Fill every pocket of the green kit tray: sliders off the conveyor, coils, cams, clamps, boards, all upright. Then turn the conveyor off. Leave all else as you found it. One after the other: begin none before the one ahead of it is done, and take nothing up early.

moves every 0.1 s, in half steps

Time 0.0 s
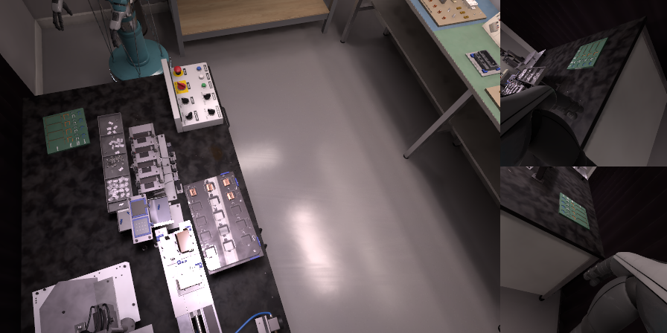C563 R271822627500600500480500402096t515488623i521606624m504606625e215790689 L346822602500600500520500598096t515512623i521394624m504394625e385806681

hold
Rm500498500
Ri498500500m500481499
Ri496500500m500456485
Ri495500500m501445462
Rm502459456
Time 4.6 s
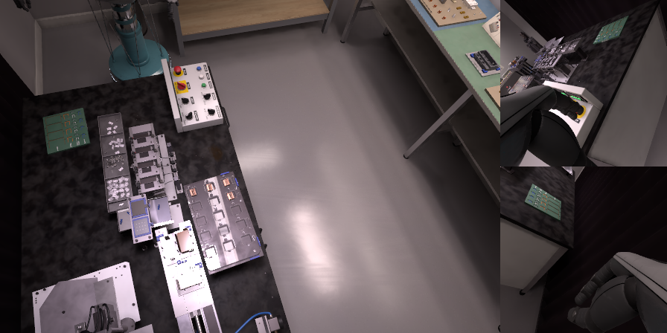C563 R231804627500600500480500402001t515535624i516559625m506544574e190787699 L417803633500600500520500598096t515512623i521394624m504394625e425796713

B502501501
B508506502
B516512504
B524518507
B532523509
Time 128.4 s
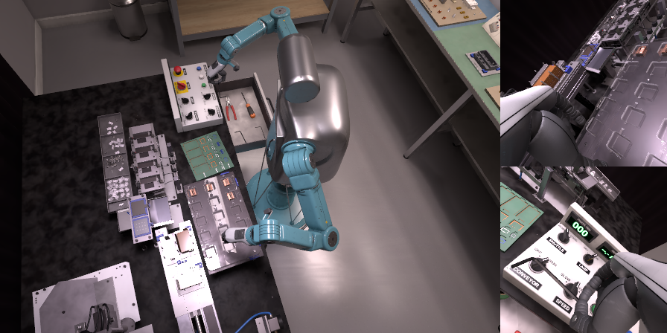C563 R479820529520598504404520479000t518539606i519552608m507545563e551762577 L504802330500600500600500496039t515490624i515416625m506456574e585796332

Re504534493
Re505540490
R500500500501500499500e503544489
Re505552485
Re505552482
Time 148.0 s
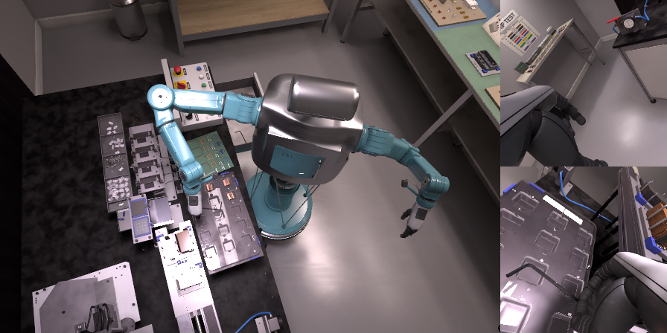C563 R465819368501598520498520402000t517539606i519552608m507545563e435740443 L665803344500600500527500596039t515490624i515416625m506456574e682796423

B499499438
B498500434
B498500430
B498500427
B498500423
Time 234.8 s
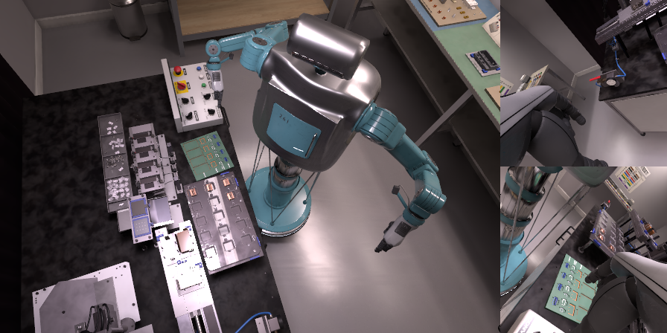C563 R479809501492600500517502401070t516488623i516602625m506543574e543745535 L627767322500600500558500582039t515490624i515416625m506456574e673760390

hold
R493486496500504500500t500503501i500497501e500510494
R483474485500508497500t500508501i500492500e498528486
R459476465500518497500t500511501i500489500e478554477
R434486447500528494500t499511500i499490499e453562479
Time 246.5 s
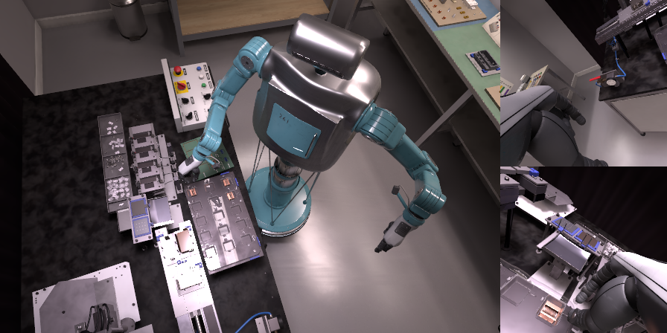C563 R456816394506598480404500471004t515533624i516560625m507543574e488782483 L627767322500600500558500582039t515490624i515416625m506456574e673760390

hold
hold
hold
R503510489
R508520479500498500500
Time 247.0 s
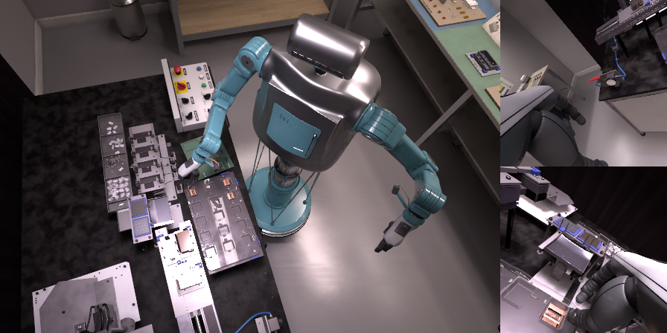C563 R457818392506598480404500471004t515533624i516560625m507543574e488782481 L627767322500600500558500582039t515490624i515416625m506456574e673760390

R509530472
R509536472500496500500
R506536480
R503530492
R503522497
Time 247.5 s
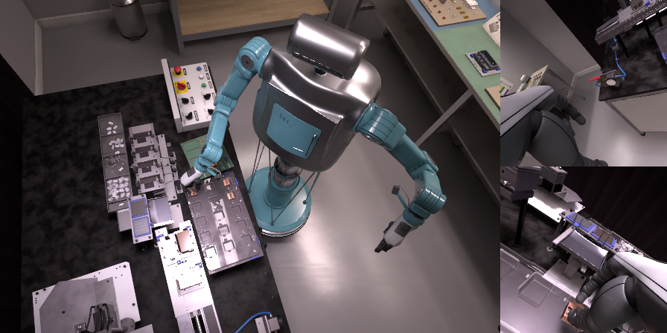C563 R458826387507598480405500469004t515533624i516560625m507543574e491783477 L627767322500600500558500582039t515490624i515416625m506456574e673760390

R500516500
R500510500
R500508500
Re494498503
Rt500498501
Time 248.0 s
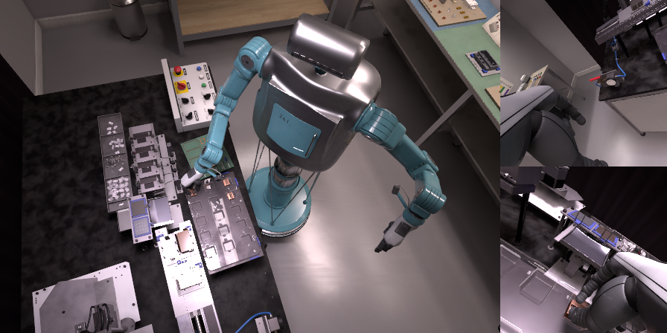C563 R458828387506598480405500469001t515536624i516560625m507543574e491784477 L627767322500600500558500582039t515490624i515416625m506456574e673760390

Rt500497501
Rt500496501
Rt500503500i501496500
R500502500t500504500
Ri501496500
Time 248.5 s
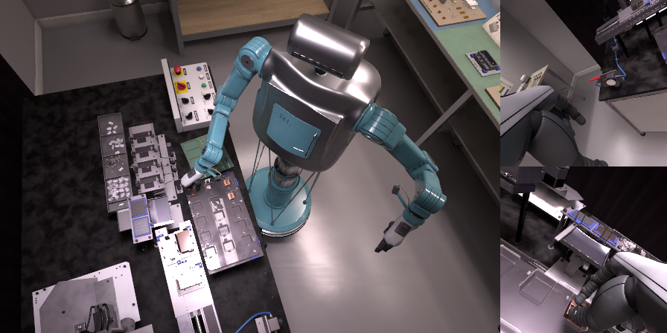C563 R458828387507598480405500469000t516537624i516558625m507543574e490783477 L627767322500600500558500582039t515490624i515416625m506456574e673760390

Rt499504500i500496500
Rt500499500i500496500
Rt500501500i500499500
Rt500505498i500496498m500500499
Rt501507498i501495498m500500497
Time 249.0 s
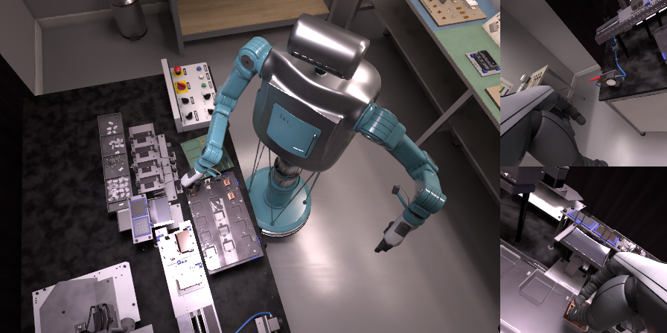C563 R458828387507598480405500469000t515537625i516556626m507543573e490783477 L627767322500600500558500582039t515490624i515416625m506456574e673760390

Rt500507498
Rm500500497
Rm500500497
hold
Rm500500497
R500500500
R500496500
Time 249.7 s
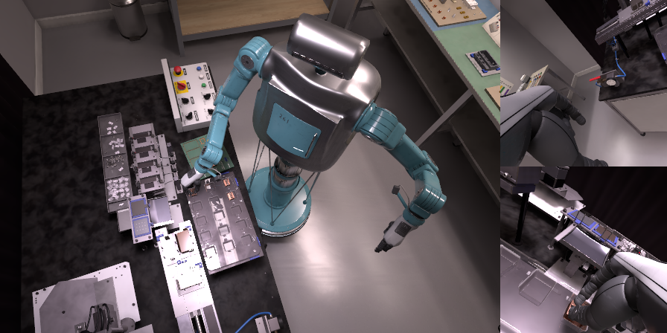C563 R458828387506598480405500469000t515537625i516556626m507544568e490783477 L627767322500600500558500582039t515490624i515416625m506456574e673760390

R500488500m500501498
R500480500
R500472500t501505499i500496499
R499464499m500500501
R503456503500506500500t501504499
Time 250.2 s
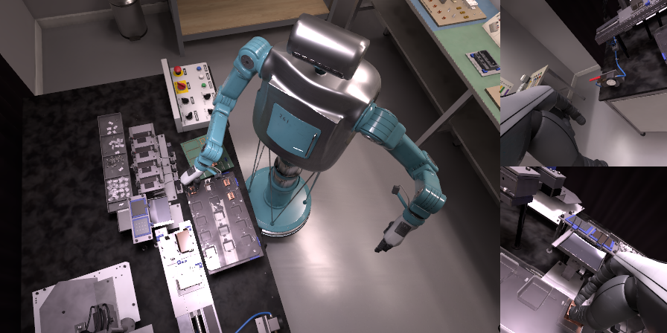C563 R458822387506598480405500469000t515538625i516557626m507545566e490783477 L627767322500600500558500582039t515490624i515416625m506456574e673760390

R510450507500514500500m500499502
R529454519500524500500
R553468538501534501500
R570490557501536501500e559516522
R578510572500534500500e564512542
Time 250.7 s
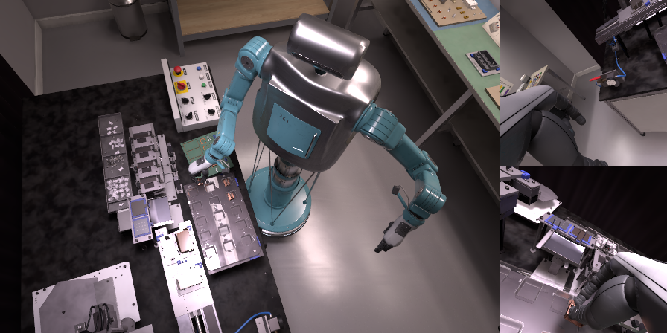C563 R468813395501598479400500492000t515538625i516556626m507544568e498786478 L627767322500600500558500582039t515490624i515416625m506456574e673760390

R571528581500528500500t501505498i501495498e563504561
R558542588501520499500t500506498i501494498m500501499e554492578
R540552592e534480594
R523556594500498500500t500505499i500496499e512466607
R503558596501486501500e485450613
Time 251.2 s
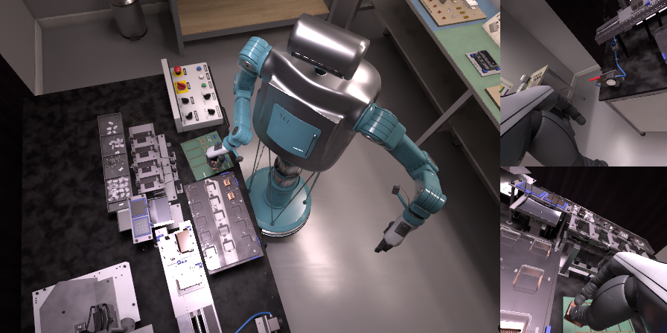C563 R481824418499598479400500506000t515537625i516556626m507545567e509782500 L627767322499600500558500582039t515490624i515416625m506456574e673760390

R487560594500476500500t501504499m500499501e461434611
R476558586501468499500e446424597
R471554577501464499500e438422577
R470550567500464500500e439428557
R471546557500464500500
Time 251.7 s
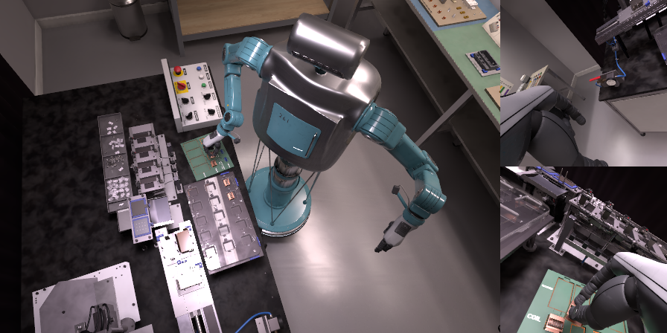C563 R475839440504598480403500478000t515538625i516556626m507544568e496764523 L627767322499600500558500582039t515490624i515416625m506456574e673760390

R477538543500470500500
R485534525500480500500t501505498i501495498
R494524511500490500500t501506498m500501499
R498512504t501504499i501496499
Rt500504499
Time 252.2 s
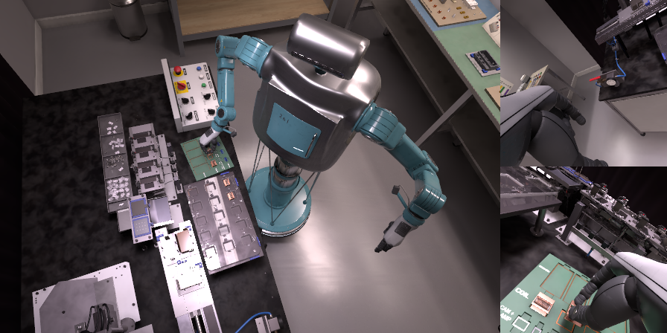C563 R472846447508598481408500462000t515537624i516556626m507544567e491758526 L627767322500600500558500582039t515490624i515416625m506456574e673760390

Rm500500501
hold
R499504499499500499500
R499514499494500497500
R500520500492502497500
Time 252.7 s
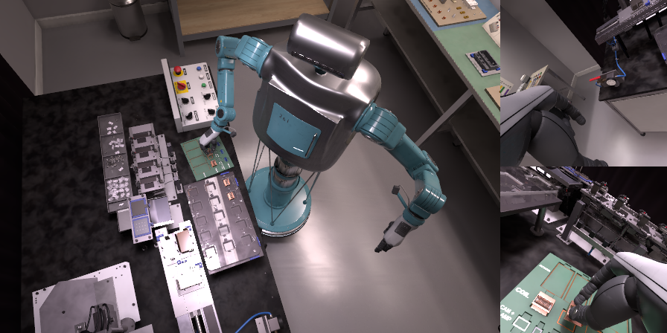C563 R472848447509597479407500462000t515537624i516556626m507544568e491759526 L627767322500600500558500582039t515490624i515416625m506456574e673760390

R501522501493502498500
R501518501496500498500
R500514500
R497512500
R500510500
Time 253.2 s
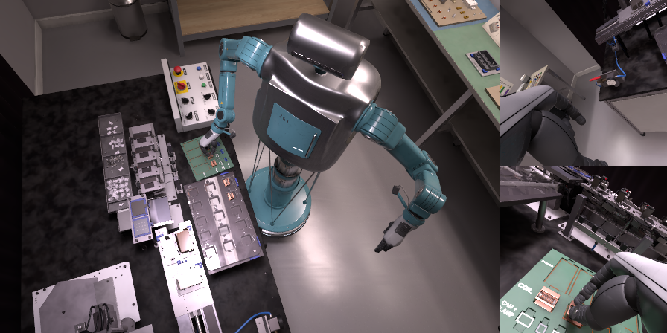C563 R472852447510597476407500463000t515537624i516556626m507544568e494761525 L627767322500600500558500582039t515490624i515416625m506456574e673760390

R500506500
R500502500
hold
hold
R500500500500502500500t501503499i500497499
Rt500499499i499501499m500499503
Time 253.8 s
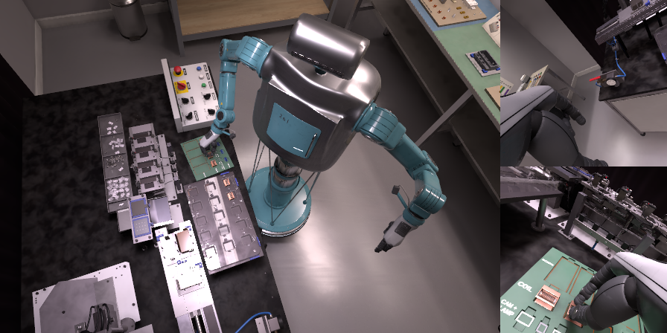C563 R472853447510597476407500463000t515537624i516556626m507544568e495762525 L627767322500600500558500582039t515490624i515416625m506456574e673760390

R500496500t500494500i499506499m499499505
R500492500t500492500i499508500m500500502
R500484500m500500502
R500474500t500501500i500499500m500500502
R504464493500502500500t500503500i500497500e480482508
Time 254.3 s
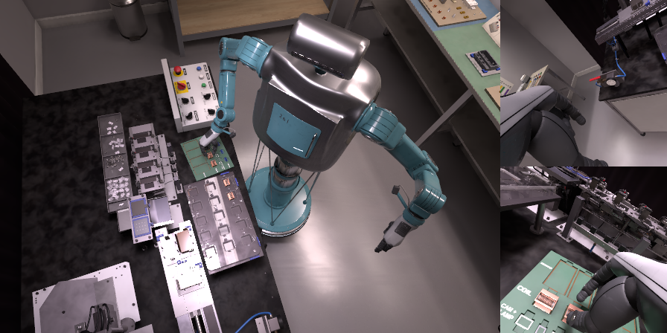C563 R472850447510597476407500463008t515530624i515563626m507544573e494760526 L627767322500600500558500582039t515490624i515416625m506456574e673760390

R509454480e479486504
R517446462503502500500m500500501
R524440447503504500500
R530438436503504500500
R535438432501504501500
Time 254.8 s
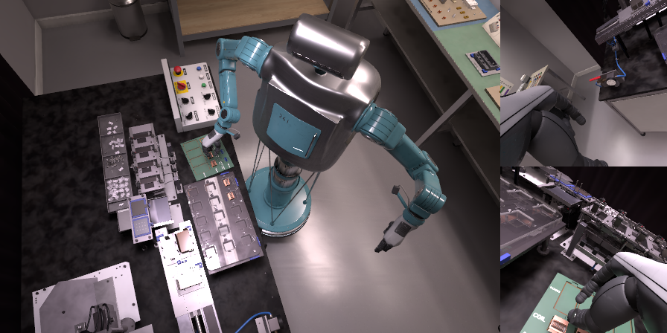C563 R476837438509597477406500466004t515533624i516560626m506543574e491762524 L627767322500600500558500582039t515490624i515416625m506456574e673760390

R535438429501504501500
R533440427503504500500e517556443
R535444426503504500500e521560428
R535446426503504500500e528560419
R533454430501504501500e529554417
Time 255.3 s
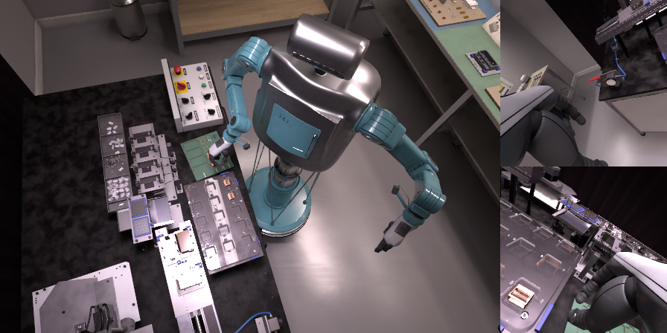C563 R486819417507598479405500470004t515533624i516560626m506543574e498777507 L627767322500600500558500582039t515490624i515416625m506456574e673760390

R529466437501504501500e527542420
R520486454
R512504472
R506510489
hold
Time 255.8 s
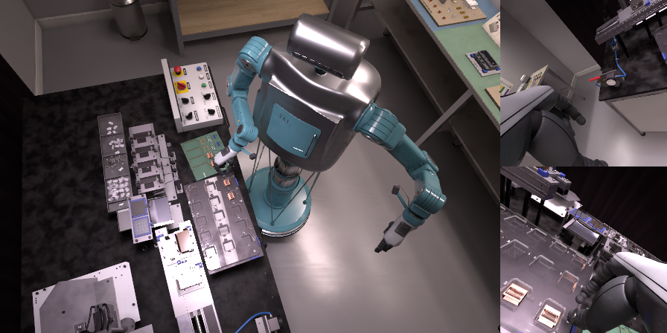C563 R491816406506598480404500472004t515533624i516560626m506543574e502783495 L627767322500600500558500582039t515490624i515416625m506456574e673760390

R500500500
hold
R501502499
R505510490
R508518479501498499500
R511530473501496499500
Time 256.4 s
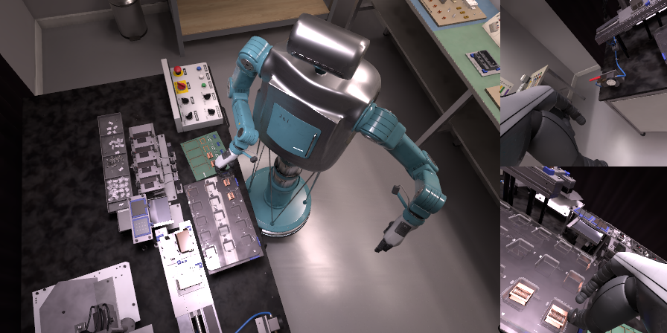C563 R493819403507598480404501471004t515533624i516560626m506543574e503784493 L627767322500600500558500582039t515490624i515416625m506456574e673760390

R512536472500496500500
R509536480500496500500
R505528490
R500522497
R500516500
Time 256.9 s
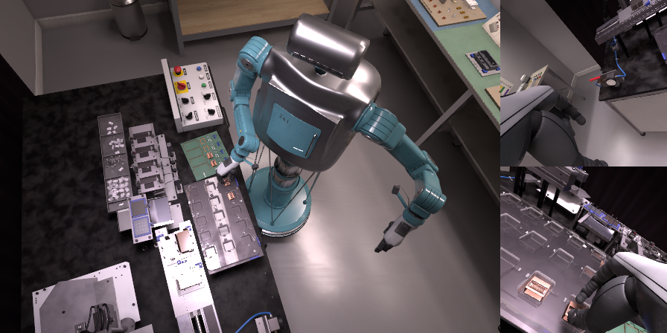C563 R494827400507598481405501469004t515533624i516560626m506543574e505785490 L627767322500600500558500582039t515490624i515416625m506456574e673760390

R500512500
R500508500
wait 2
Rt500502500i500497500
Rt500504500i500495500
Rt500504500i501495500
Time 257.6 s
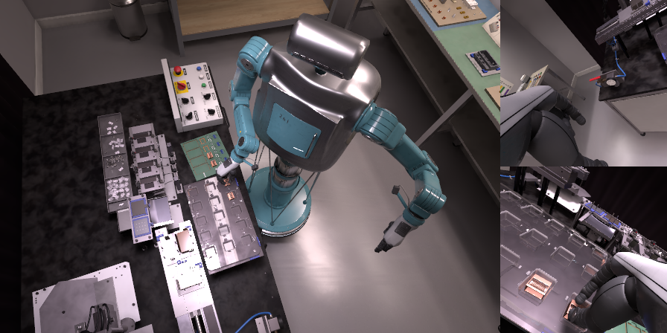C563 R494828400507598480405501469000t515535624i516558626m506543574e505785490 L627767322500600500558500582039t515490624i515416625m506456574e673760390

Rt500504500i501494500
hold
Rt500503499i500495498m500500499
Rt501505498i501494497m500500497
hold
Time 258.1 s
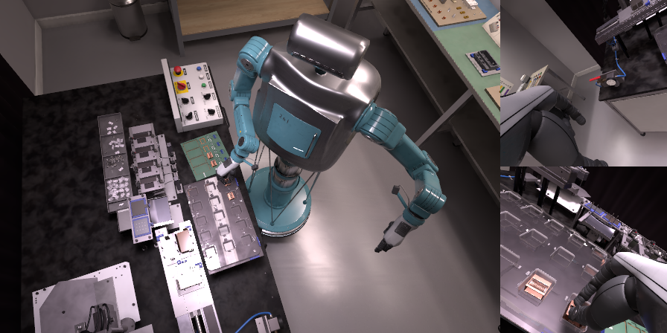C563 R494828400507598480405501469000t515536625i516555626m506544573e505785490 L627767322500600500558500582039t515490624i515416625m506456574e673760390

Rm500500497
Rm500500497
Rm500500497
hold
R500498500m500500497
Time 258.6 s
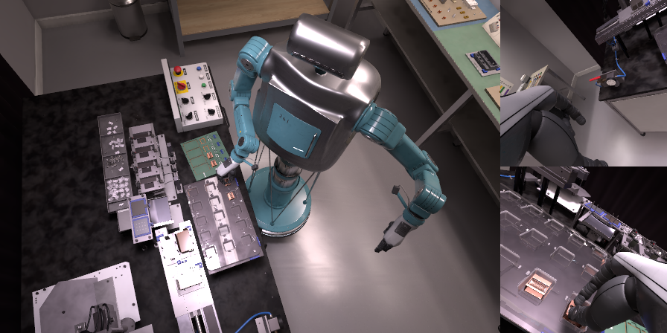C563 R494828400507598481405501469000t515536624i516556626m506544569e505785490 L627767322500600500558500582039t515490624i515416625m506456574e673760390

R500492500
R500484500t500505498m500501498
R500478500t500504499i500496499e492500497
R499468499m500500501
R500462503
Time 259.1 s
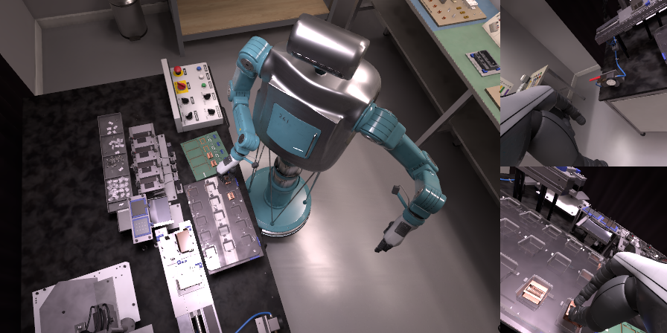C563 R494822400507598480405501469000t515536624i516555626m507544567e504785490 L627767322500600500558500582039t515490624i515416625m506456574e673760390

R508468526
R514480553500498500500
R516496581
R517508600500498500500e488452602
R508518608500498500500e475436608
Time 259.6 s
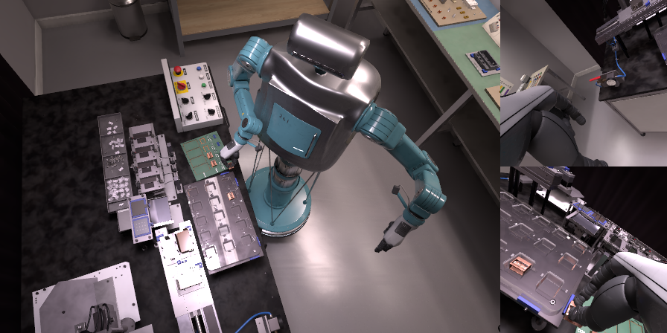C563 R497819416507598480405501468000t515536624i516555626m507544567e503779506 L627767322499600500558501582039t515490624i515416625m506456574e673760390

R497524607501496501500e467424602
R478530603e455416589
R462534596500498500500
R444538586500498500500
R431540576500498500500
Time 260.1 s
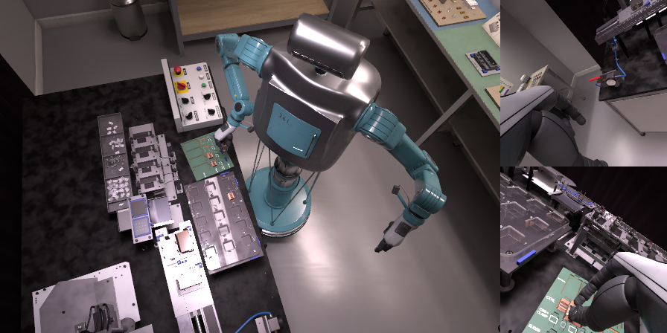C563 R488829444508598481406500465000t515536624i516555626m507544567e491757527 L627767322499600500558500582039t515490624i515416625m506456574e673760390

R422542565500498500500
R418546555501498501500e443448504
R421552544501498501500t501505498i501495498e461470496
R430552533500498500500t501506498i501494498m500500499
R454548521500498500500
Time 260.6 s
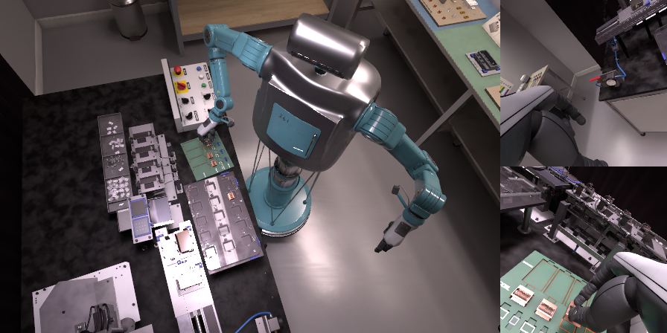C563 R469841456508598481407500463000t515536624i516555626m507544567e480746529 L627767322500600500558500582039t515490624i515416625m506456574e673760390

R480542511
R494524503m500500499
R499508501t501505498i501495498
Rt501504499i501496499
Rm500500501
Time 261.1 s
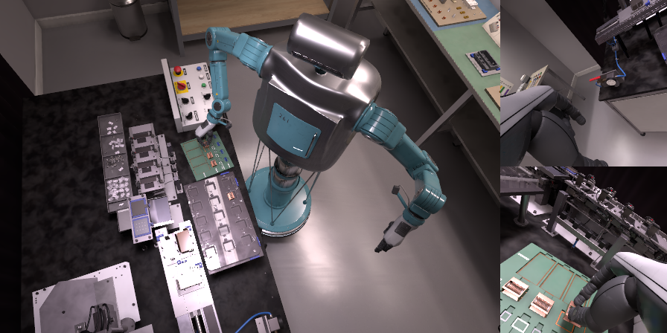C563 R466846457508598481407500462000t515536624i516555626m507544566e481749528 L627767322500600500558500582039t515490624i515416625m506456574e673760390

hold
R500510500496500498500t500504499
R500520500493502496500
R499522501494502497500
R500520503496502498500
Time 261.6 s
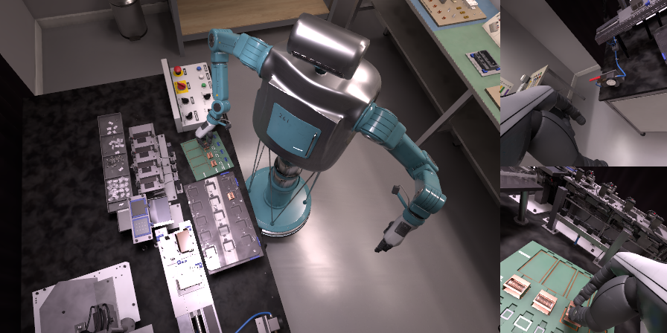C563 R466850458510597477407501463000t515536624i517555626m507544567e484751528 L627767322500600500558500582039t515490624i515416625m506456574e673760390

R500516500
R500512500
R500510500
R500510500
hold
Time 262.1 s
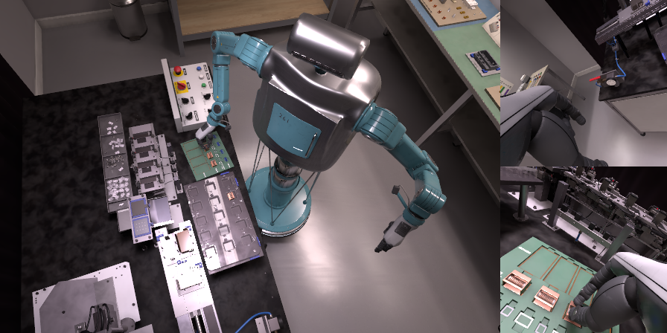C563 R466853457510597476407501464000t515536624i517555626m507544567e486754527 L627767322500600500558500582039t515490624i515416625m506456574e673760390

R500502500
hold
hold
Rt501503499i500497498m500500502
R500500500499500499500t500499500i499502499m500499504
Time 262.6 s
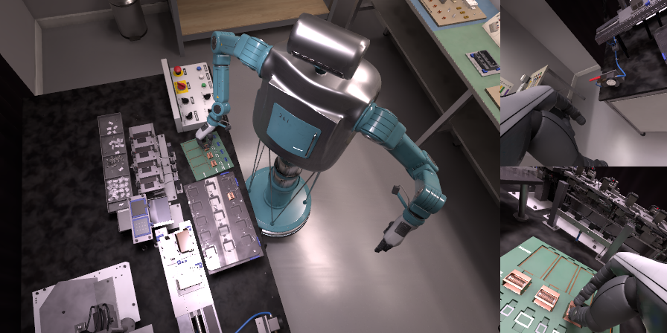C563 R466853458510597476407501464000t515536624i517555626m507544567e486754527 L627767322500600500558500582039t515490624i515416625m506456574e673760390

R500496500t500495500i499507500m500500502
R500490500t500494500i499509500m500500502
R500482500t500494500m500500502
R503476500t500501500i500499500
R513466493i500497500m500500502e484480507
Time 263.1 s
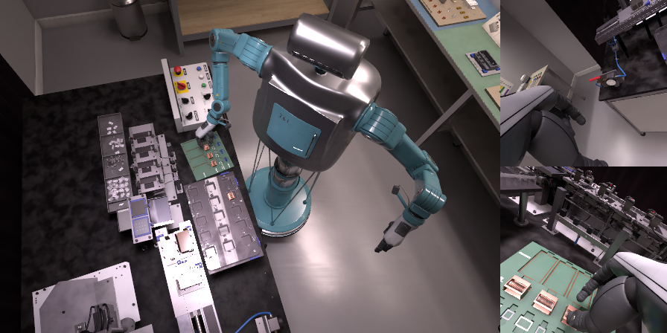C563 R467850457510596476407501464008t515530624i515563625m507544572e485751528 L627767322500600500558500582039t515490624i515416625m506456574e673760390

R530458483m500500502e489482505
R552454468501502501500e503498503
R571454456e520516501
R580454444501502501500e533534494
R577452436501504501500e541548486
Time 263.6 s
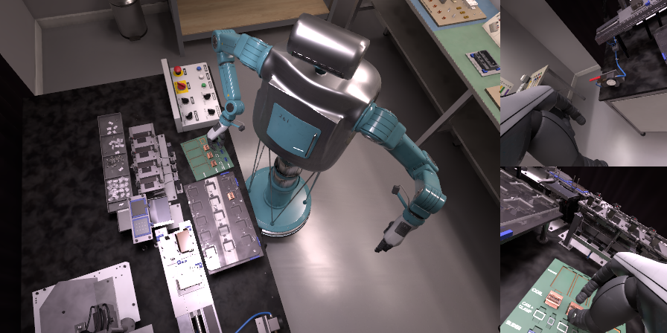C563 R483836447509597477406500465004t515533624i516560625m507544574e487753529 L627767322500600500558500582039t515490624i515416625m506456574e673760390

R570452429
R563454424503502500500
R554456417503504500500
R544456409
R530456403500502500500e540576414
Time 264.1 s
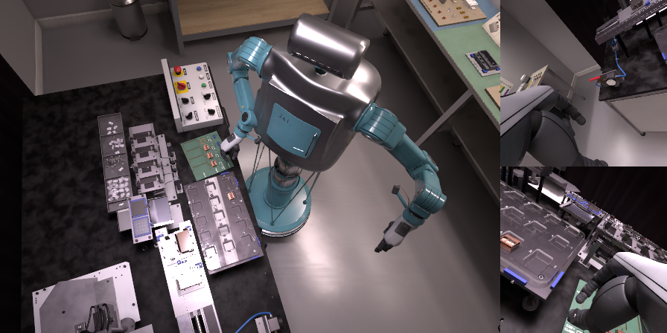C563 R498824425507597478405500468004t515533624i516560625m507544574e502771517 L627767322500600500558500582039t515490624i515416625m506456574e673760390

R517458399501502501500e531570399
R506464395503504500500e526562388
R499468397e519548383
R490472402500502500500e509536390
R486480412500502500500e504522403
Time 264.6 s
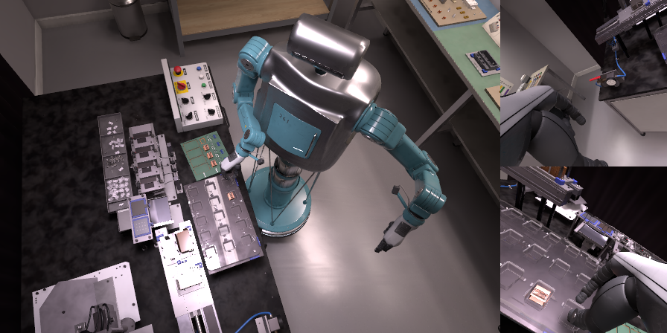C563 R498815398506598480404500471004t515533624i516560625m507544574e508786488 L627767322500600500558500582039t515490624i515416625m506456574e673760390

R486496436500502500500e502512432
R491508462500502500500e500504462
R496510484
hold
hold
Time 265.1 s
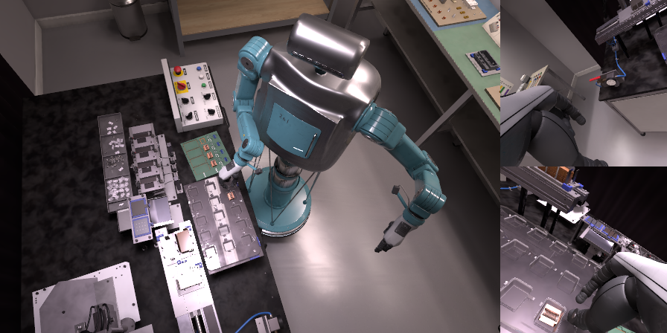C563 R497816390506598480404500472004t515533624i516560625m507544574e508788478 L627767322500600500558500582039t515490624i515416625m506456574e673760390

hold
R503508489500498500500e486500491
R509520478500494500500e475498482
R511530473501492501500e481498480
R511536473500490500500
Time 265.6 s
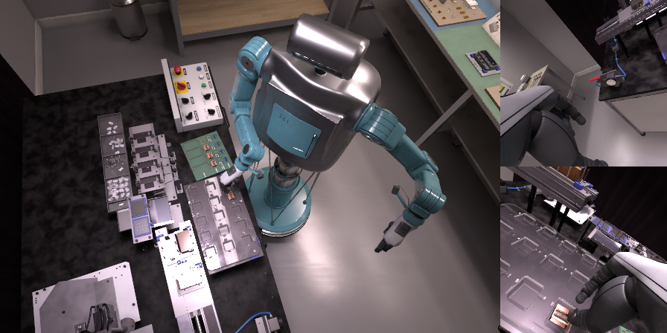C563 R498821386506598481405500468004t515533624i516560625m507544574e505787475 L627767322500600500558500582039t515490624i515416625m506456574e673760390

R509534480500492500500
R506528489
R502522496
R499516499
R499512501
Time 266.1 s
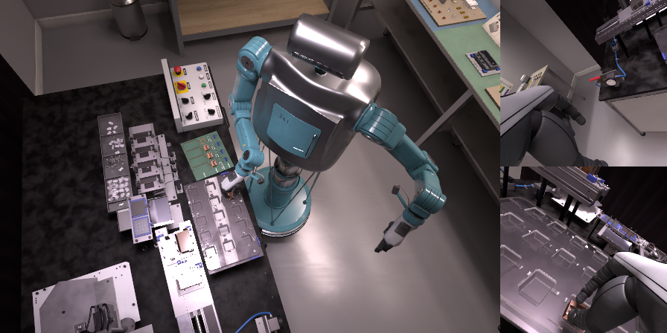C563 R499828384507598481406500465004t515533624i516560625m507544574e505787474 L627767322500600500558500582039t515490624i515416625m506456574e673760390

R500508500
hold
hold
Rt500502500i500499501
Rt500504500i500497500
Rt500504500i500496500
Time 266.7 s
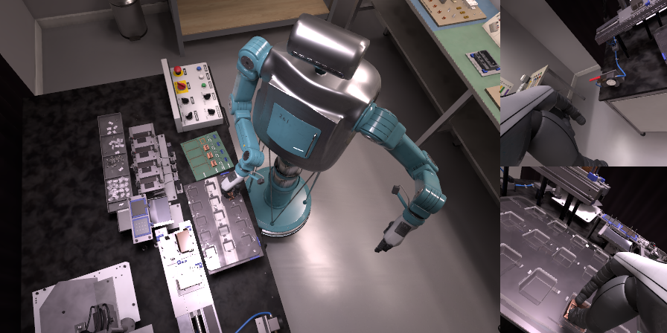C563 R499828384507598481406500465001t515535624i516558626m507544574e506787474 L627767322500600500558500582039t515490624i515416625m506456574e673760390

Rt500504500i501495500
Rt500504500i500501500
Rt500501500i500498500
Rt501504498i501495498m500500499
Rt500505498i501493498m500500497
hold
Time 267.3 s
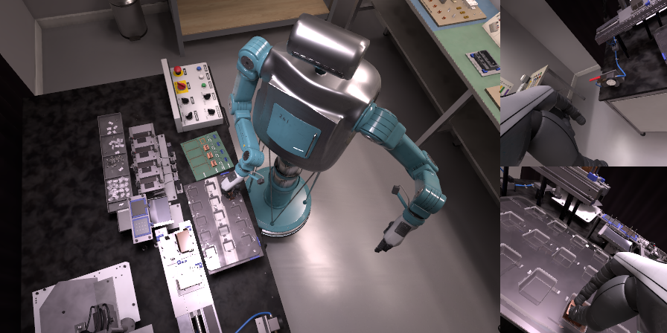C563 R499828384507598481406500465000t515537624i516556626m507544572e505787474 L627767322500600500558500582039t515490624i515416625m506456574e673760390

Rm500500497
Rm500500497
Rm500500497
hold
Rm500500497
R500498500
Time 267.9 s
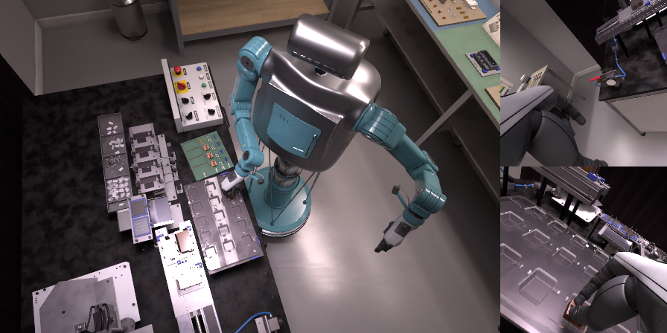C563 R499828384507598481406500465000t515537624i516556626m507544567e506787474 L627767322500600500558500582039t515490624i515416625m506456574e673760390

R500492500
R500484500
R500476500t501504499i501495499
R500468500i501496499m500500501
R496462501
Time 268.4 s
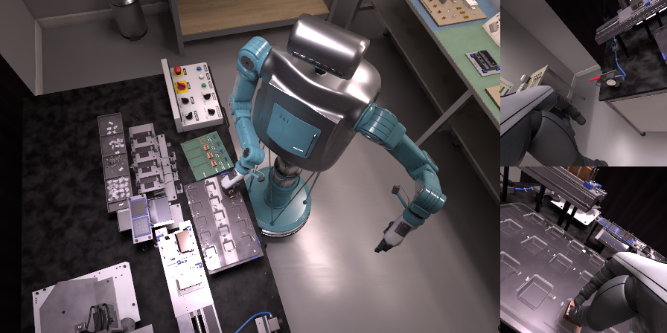C563 R499823384507598481406500465000t515537624i516556626m507544566e506787474 L627767322500600500558500582039t515490624i515416625m506456574e673760390

R483460511500510500500m500500502e492498497
R467460523500520500500
R444472539500526500500
R428490554500530500500
R422502565500532500500
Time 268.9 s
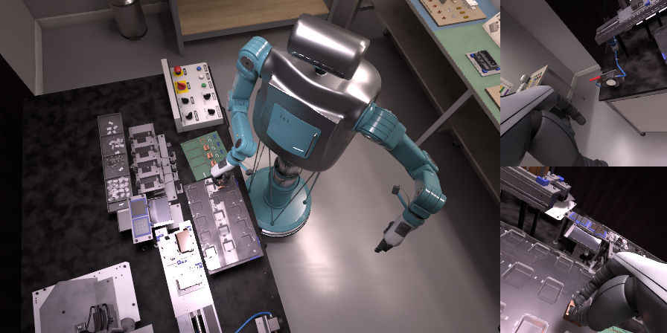C563 R486815394503598479401500485000t515537624i517556626m507544568e503787477 L627767322500600500558500582039t515490624i515416625m506456574e673760390

R423508570501530501500e480490552
R428514576501526501500e477486557
R434518579501520501500e481482567
R441522583500514500500e485476577
R448524587500510500500e486468584
